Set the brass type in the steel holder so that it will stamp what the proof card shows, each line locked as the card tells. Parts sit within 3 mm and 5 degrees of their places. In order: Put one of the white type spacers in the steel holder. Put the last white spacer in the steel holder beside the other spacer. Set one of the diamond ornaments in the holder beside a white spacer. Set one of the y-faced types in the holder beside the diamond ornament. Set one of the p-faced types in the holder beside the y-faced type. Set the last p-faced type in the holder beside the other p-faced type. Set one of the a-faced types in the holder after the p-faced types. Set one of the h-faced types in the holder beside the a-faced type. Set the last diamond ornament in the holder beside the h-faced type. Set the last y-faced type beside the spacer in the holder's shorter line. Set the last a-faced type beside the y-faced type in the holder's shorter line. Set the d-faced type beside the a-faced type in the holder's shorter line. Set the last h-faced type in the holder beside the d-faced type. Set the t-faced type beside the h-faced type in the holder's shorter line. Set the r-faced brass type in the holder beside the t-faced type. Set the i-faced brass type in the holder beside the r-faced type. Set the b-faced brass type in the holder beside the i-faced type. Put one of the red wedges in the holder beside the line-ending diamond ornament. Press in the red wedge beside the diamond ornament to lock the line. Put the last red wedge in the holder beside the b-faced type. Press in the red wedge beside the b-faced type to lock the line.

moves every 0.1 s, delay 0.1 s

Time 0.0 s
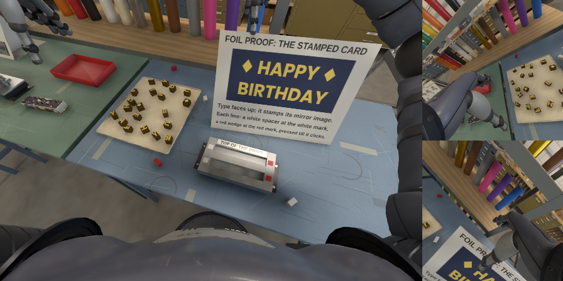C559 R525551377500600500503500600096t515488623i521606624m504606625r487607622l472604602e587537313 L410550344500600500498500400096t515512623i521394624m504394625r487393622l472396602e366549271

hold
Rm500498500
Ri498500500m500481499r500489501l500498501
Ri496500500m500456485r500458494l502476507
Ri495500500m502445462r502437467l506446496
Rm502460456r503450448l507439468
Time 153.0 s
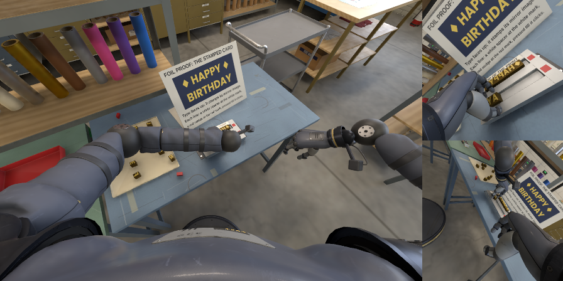C559 R577639320495600501407495537021t515522625i515572626m507543574r490540566l479539559e633580242 L503659345498600504550505413024t515481625i515428626m507457573r490460564l478460556e438598309

L498473500t500498500l500500502e496487508
L493472500t500497500
L478470498500503500500
L460468496499506500500l501500501
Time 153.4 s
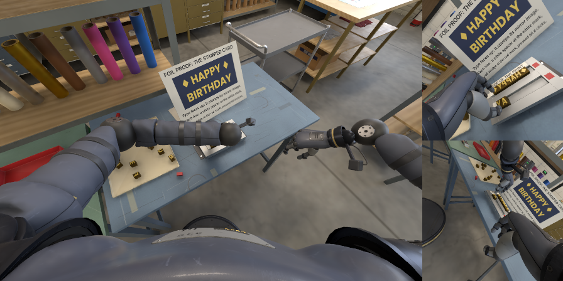C559 R577639320495600501407495537021t515522625i515572626m507543574r490540566l479539559e633580242 L498646344498600505548505413022t515479625i515428626m507457574r490460566l478461559e431592312

L444463495499508500500e437475496
L435459494500509500500e428468489
L436460493500509500500e429467481
L444465493499508500500e438470475
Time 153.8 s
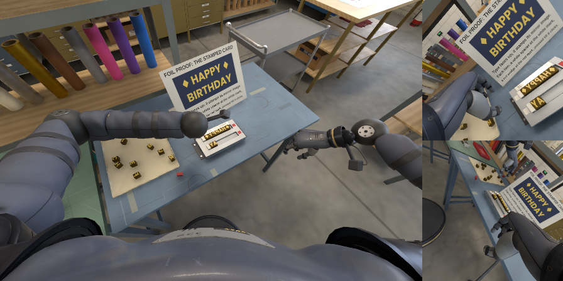C559 R577639320495600501407495537021t515522625i515572626m507543574r490540566l479539559e634580242 L474630342499600505537505407021t515479625i515428626m507457574r490460566l479461559e403580307

L462475496499506501500e458478479
L480487498500503501500e478487488
L493495500e493495496
hold
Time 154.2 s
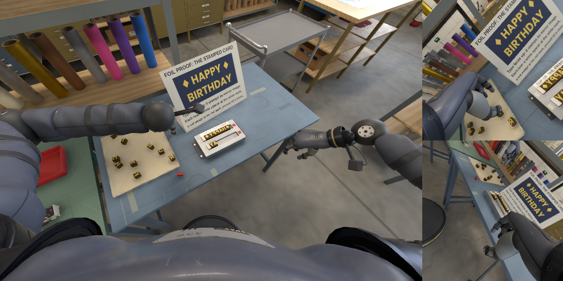C559 R577639320495600501407495537021t515522625i515572626m507543574r490540566l479539559e634580242 L462622341498600505532505405021t515479625i515428626m507457574r490460566l479461559e391574301

hold
hold
R500497499
R500492500
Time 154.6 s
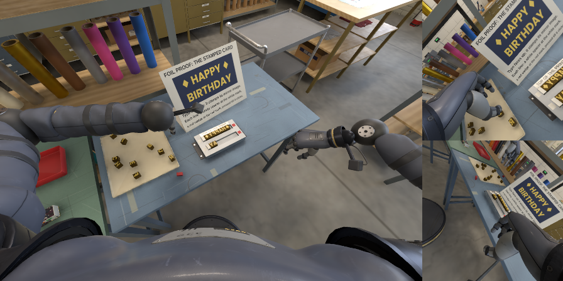C559 R577638320495600501407495537021t515522625i515572626m507543574r490540566l479539559e634579242 L462623341498600505532505405021t515479625i515428626m507457574r490460566l479461559e391574301

R500483500
R500474500
R500470499
R499471499
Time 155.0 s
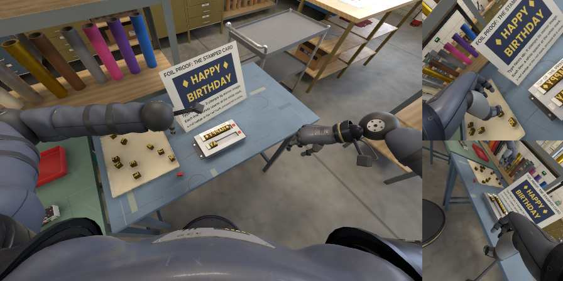C559 R577629320495600502407495537021t515522625i515572626m507543574r490540566l479539559e635574242 L462623341498600505532505405021t515479625i515428626m507457574r490460566l479461559e391574301

R500480499
R500489500
R501496500
hold
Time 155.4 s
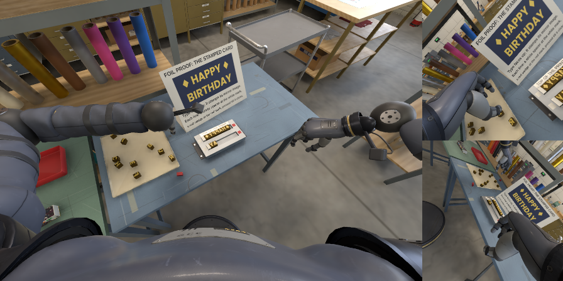C559 R577623320495600501407495537021t515522625i515572626m507543574r490540566l479539559e636570242 L462623341498600505532505405021t515479625i515428626m507457574r490460566l479461559e391574301

R500500500
hold
B500500499
B500500492
B500500479
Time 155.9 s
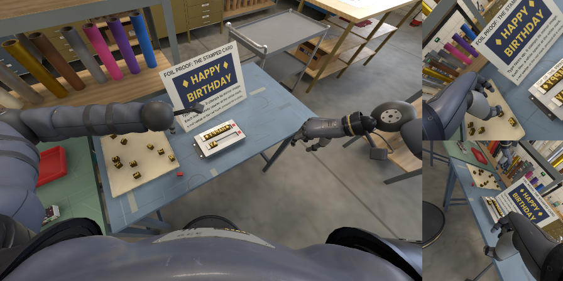C559 R577623320495600501407495537021t515522625i515572626m507543574r490540566l479539559e636570242 L462623341498600505532505405021t515479625i515428626m507457574r490460566l479461559e391574301

R501500499 L501500500 B500500463
B500500450
R502500499501500500500 L503500500500501500500 B500500439
B500500432
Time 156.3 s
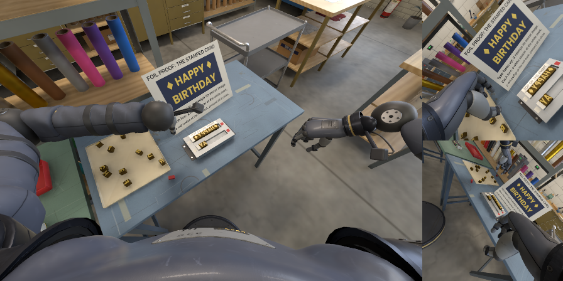C559 R577623320495600502407495537021t515522625i515572626m507543574r490540566l479539559e636570242 L463623341498600505531505405021t515479625i515428626m507457574r490460566l479461559e391574301

B500500428
R500500499 B500500428
B500500430
B500500436
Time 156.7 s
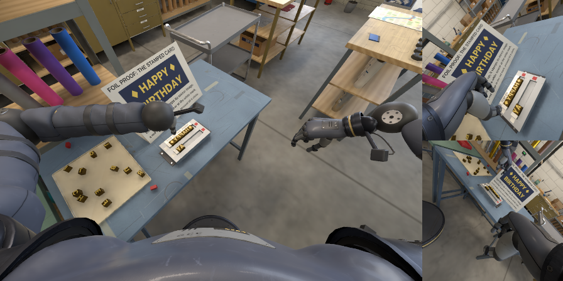C559 R577623319495600502407495537021t515522625i515572626m507543574r490540566l479539559e636569241 L463623341498600505531505405021t515479625i515428626m507457574r490460566l479461559e391574301

B500500446
B500500458
R498499501 B500500472
L498500499 B500500486
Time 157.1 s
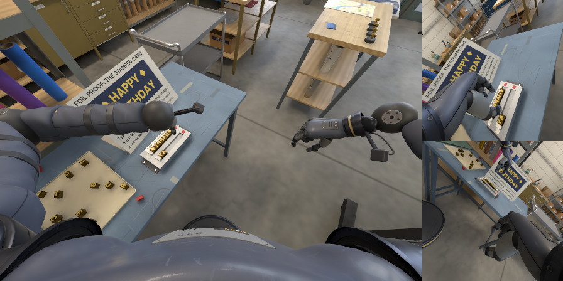C559 R577623320495600502407495537021t515522625i515572626m507543574r490540566l479539559e636569242 L463623341498600505531505405021t515479625i515428626m507457574r490460566l479461559e391574301

R498500501 L497500499
hold
hold
hold
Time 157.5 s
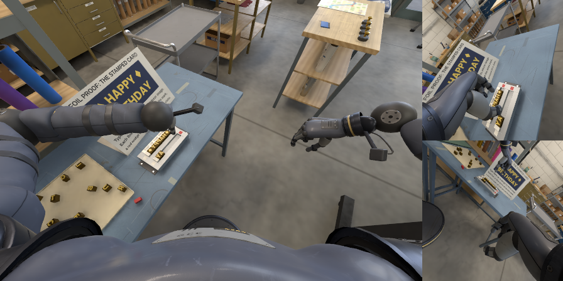C559 R577623320495600502407495537021t515522625i515572626m507543574r490540566l479539559e637570242 L462623340498600505531505405021t515479625i515428626m507457574r490460566l479461559e391574301

L501500500500499500500
hold
hold
hold
R500503500e500504500 L500503500e500504500
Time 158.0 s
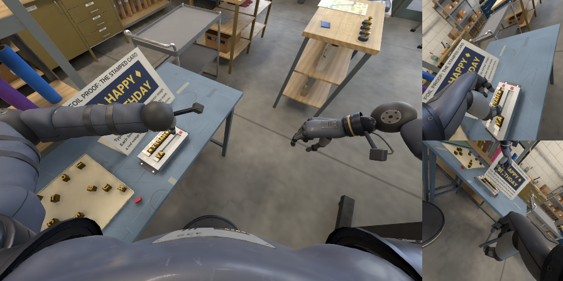C559 R577623320495600502407495537021t515522625i515572626m507543574r490540566l479539559e636570242 L462623341498600505532505405021t515479625i515428626m507457574r490460566l479461559e391574301

R500511500e500511500 L500511500e500511500
R500519500e500518500 L500519500e500518500
R500524500e500523500 L500524500e500523499
R500526500e499524500 L500526500e500524499
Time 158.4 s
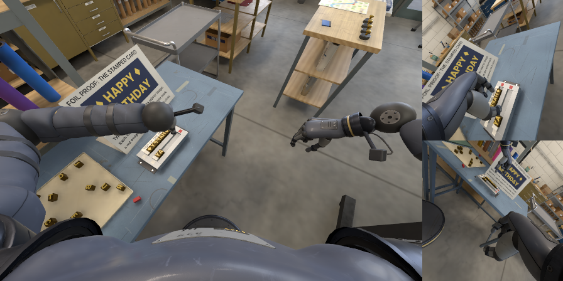C559 R577623320495600502407495537021t515522625i515572626m507543574r490540566l479539559e636572242 L462623341498600505532505405021t515479625i515428626m507457574r490460566l479461559e391576301

R500523500e500522500 L500523500e500522500
R500521500e500521500 L500521500e500521500
R500519500e500520500 L500519500e500520500
R500515500e501517500 L500514500e500517501
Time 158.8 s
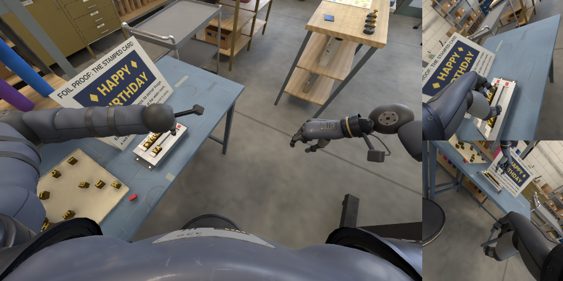C559 R577624320495600502407495537021t515522625i515572626m507543574r490540566l479539559e636572242 L462625341498600505532505405021t515479625i515428626m507457574r490460566l479461559e391576301

Re501510500 L500507500e500510501
hold
hold
hold
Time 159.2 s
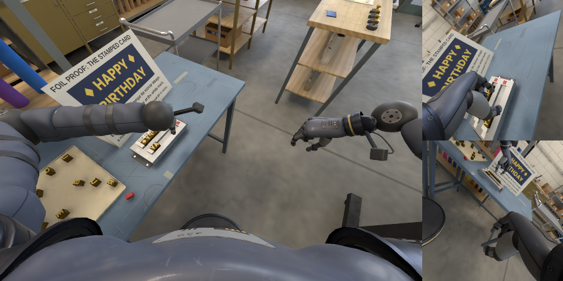C559 R577623320495600502407495537021t515522625i515572626m507543574r490540566l479539559e636570242 L462623341498600505532505405021t515479625i515428626m507457574r490460566l479461559e391574301

hold
L495500500500503500500
L488501500500507500500
L471502499500517500500
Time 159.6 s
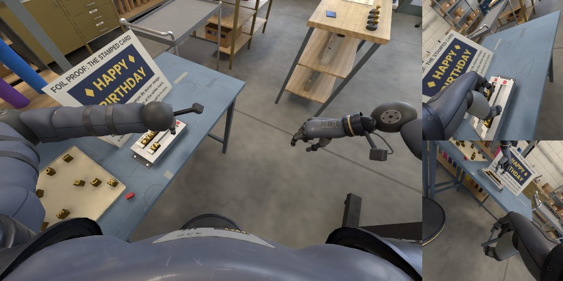C559 R577623320495600502407495537021t515522625i515572626m507543574r490540566l479539559e636570242 L461623340498600505529505404021t515479625i515428626m507457574r490460566l479461559e388573298

L455503497499527500500
L442503494499534500500
L437503493500537499500e453465418
L446502493501532499500e469468432
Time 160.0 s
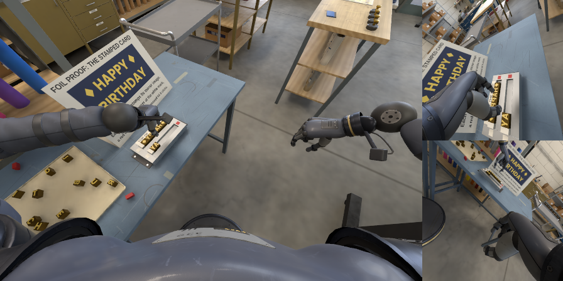C559 R577623320495600502407495537021t515522625i515572626m507543574r490540566l479539559e637570242 L442625339499600503488503401021t515479625i515428626m507457574r490460566l479461559e367562270

L459501494501525499500
L465501495500522499500
L465502496500521499500
L465501495500520499500
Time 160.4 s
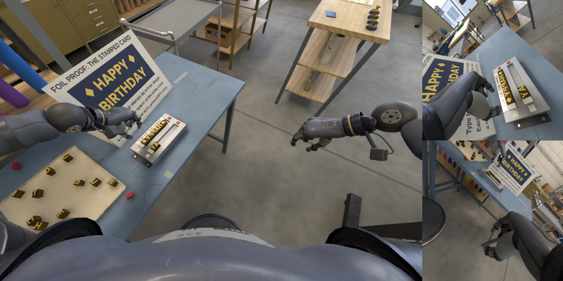C559 R577623320495600502407495537021t515522625i515572626m507543574r490540566l479539559e636570242 L423625336502600504452504412021t515479625i515428626m507457574r490460566l479461559e361555253

L467502493500520500500
L468502493500520500500
L467502492500522500500
L462502490500525500500
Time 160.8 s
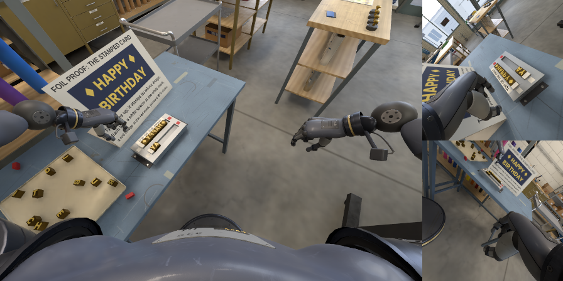C559 R577623320495600502407495537021t515522625i515572626m507543574r490540566l479539559e636570242 L409626333503600503429504430021t515479625i515428626m507457574r490460566l479461559e361553247

L458502488500528500500
L452503485500531500500
L446504481500536500500
L442504478500540499500
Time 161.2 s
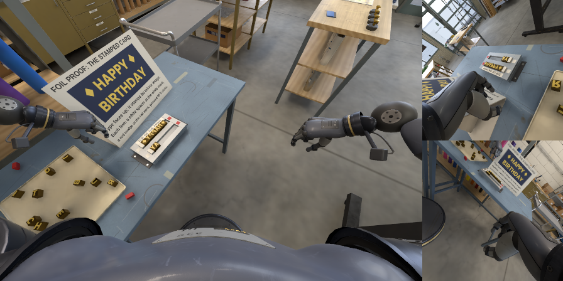C559 R577623320495600502407495537021t515522625i515572626m507543574r490540566l479539559e636570242 L390627327504600502406504465021t515479625i515428626m507457574r490460566l479461559e361554249

L441503476499541500500
L441504473499541501500
L441505471499541501500
L444507471499539501500
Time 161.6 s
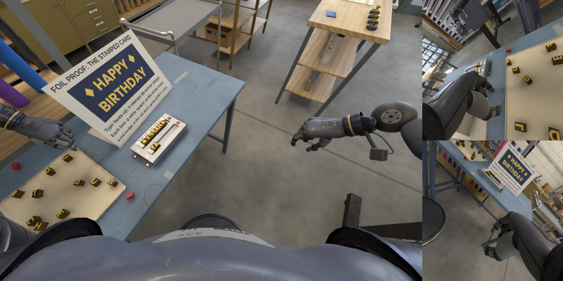C559 R577623320495600502407495537021t515522625i515572626m507543574r490540566l479539559e636570242 L364628316505600500403505524021t515479625i515428626m507457574r490460566l479461559e363557258

L451511472498535501500e506505522
L463515478498527502500
L478518487499517502500
L490519493499509502500
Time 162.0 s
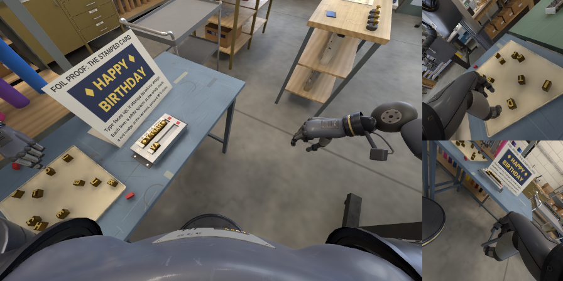C559 R577623320495600502407495537021t515522625i515572626m507543574r490540566l479539559e636570242 L346633306505600498423505564021t515479625i515428626m507457574r490460566l479461559e365560265

L496514498
L499509499
hold
L500501500
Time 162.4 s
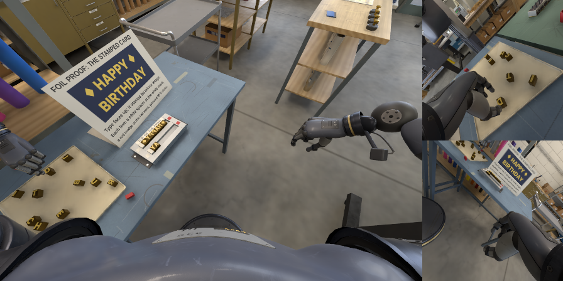C559 R577623320495600502407495537021t515522625i515572626m507543574r490540566l479539559e636570242 L344639305504600497426505567021t515479625i515428626m507457574r490460566l479461559e365561267

hold
hold
hold
L501508502500500499500
L501515504
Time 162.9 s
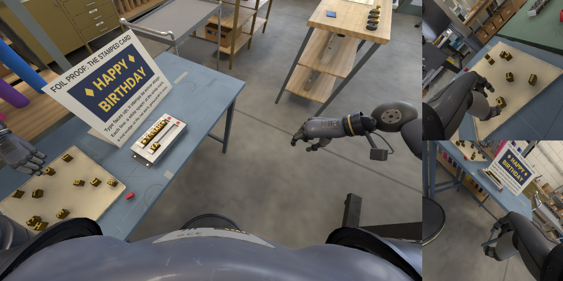C559 R577623320495600502407495537021t515522625i515572626m507543574r490540566l479539559e636570242 L344640305504600497426505567021t515479625i515428626m507457574r490460566l479461559e366562268

L500518503
L500517501
L500510500
R500500499
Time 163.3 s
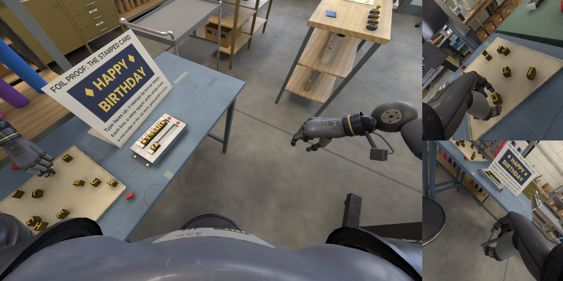C559 R577623320495600502407495537021t515522625i515572626m507543574r490540566l479539559e636570242 L345646306504600497426505567021t515479625i515428626m507457574r490460566l479461559e368565271

hold
hold
L500500500t500495500i500505500
Lt500494500i500506500
Lt500494500i500506500
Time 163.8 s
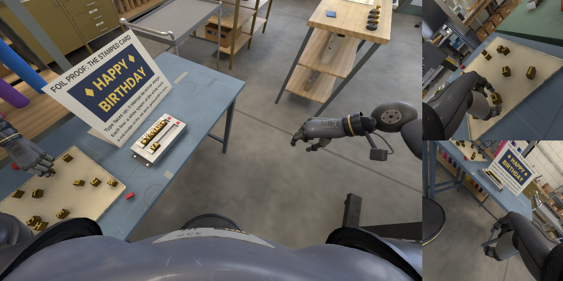C559 R577623320495600502407495537021t515522625i515572626m507543574r490540566l479539559e636570242 L344646306504600497426505567018t515476625i515430626m507457574r490460566l479461559e368566272

Lt500494500i500506500
Lt500495500i500506500
Lt500499499i500502499
Lt500492497i501508497m500500499r500500499
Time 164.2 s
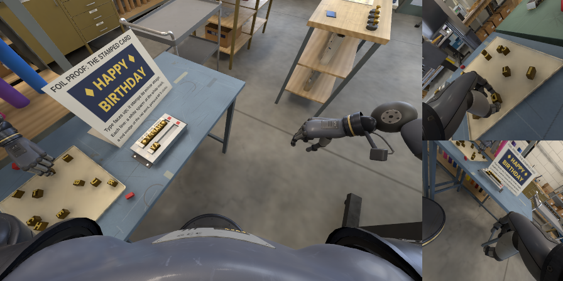C559 R577623320495600502407495537021t515522625i515572626m507543574r490540566l479539559e636570242 L344646306504600497426505567011t515472625i515435626m507457574r490460566l479461559e368566272

Lt501485495i502515495m500500497r500500497l500500497
L500497500t502480494i503518494
L500484500m500500497r500500497
L500470500m500500497r500500497l501499498
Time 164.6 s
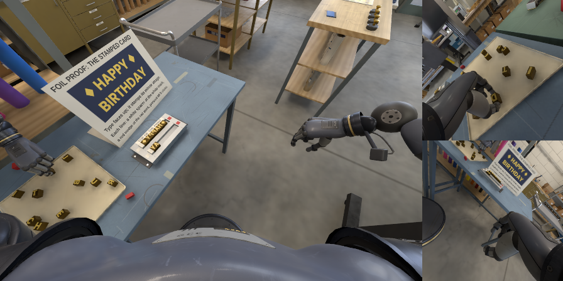C559 R577623320495600502407495537021t515522625i515572626m507543574r490540566l479539559e636570242 L345645306504600497426505567009t515471624i515436625m507456572r490460563l479460557e367565270

L501464500500499500500m500500497l501499498
L503467500m500500497r500500497l501499498
L509477502499499500500m500500497l500500498
L517488505499498500500m500500497r500499497l500500498
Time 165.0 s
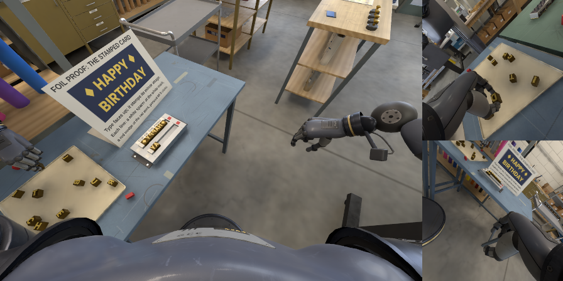C559 R577623320495600502407495537021t515522625i515572626m507543574r490540566l479539559e636570242 L345631306504600497426505567009t515471624i515436625m507456568r490460560l479459554e364559265

L524496508500495500500
L528499509500493500500m500500497r500499498l500499498
L530499509500492499500
L530499509500491499500
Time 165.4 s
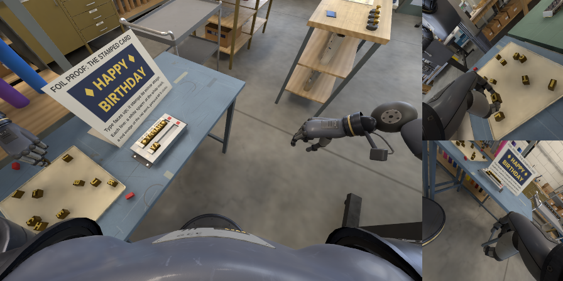C559 R577623320495600502407495537021t515522625i515572626m507543574r490540566l479539559e636570242 L356630309504600496421505561009t515471624i515436625m507456564r490459557l479459552e364558262

L530500509500489500500m500499499r499499499
L530500509500487500500
L530500509501485499500
L529499509501484499500r500498499
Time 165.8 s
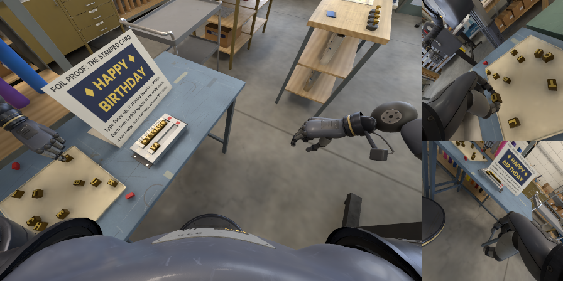C559 R577623320495600502407495537021t515522625i515572626m507543574r490540566l479539559e636570242 L367630313504600497413505549010t515471624i515436625m507455563r490459556l478458551e363557259

L529499509500482500500
L530499509500480500500
L530500508501479499500
L530500508501478499500
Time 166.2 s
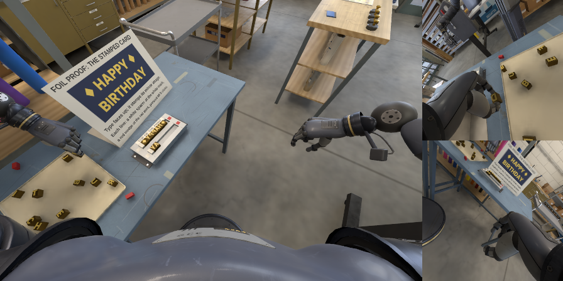C559 R577623320495600502407495537021t515522625i515572626m507543574r490540566l479539559e636570242 L382630318505600499402505520010t515471624i515436625m507455563r490457556l478458551e362556254

L530499509500476500500
L530499509500474500500
L530500509501472500500
L529500509501470500500
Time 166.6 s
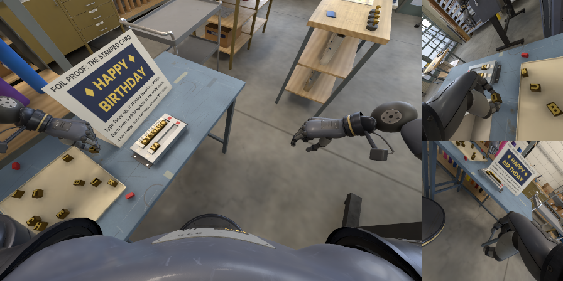C559 R577623320495600502407495537021t515522625i515572626m507543574r490540566l479539559e636570242 L395630322505600500401505484010t515471624i515436625m507455563r490457556l478458551e361554248

L529499509501469500500
L529500508501468500500
L525500507501471500500
L521499507501475500500
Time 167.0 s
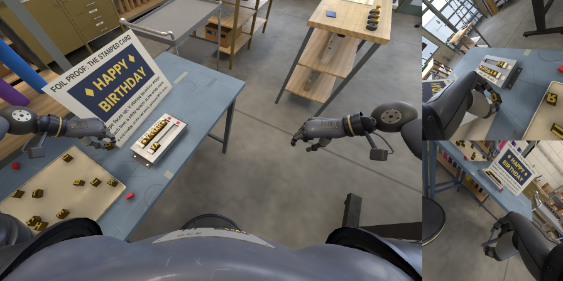C559 R577623320495600502407495537021t515522625i515572626m507543574r490540566l479539559e636570242 L407630325504600502419504442010t515471624i515436625m507455563r490457556l478458551e361552244

L519499506501477500500
L518499505501478500500
L517500505500479500500
L517499505500479500500
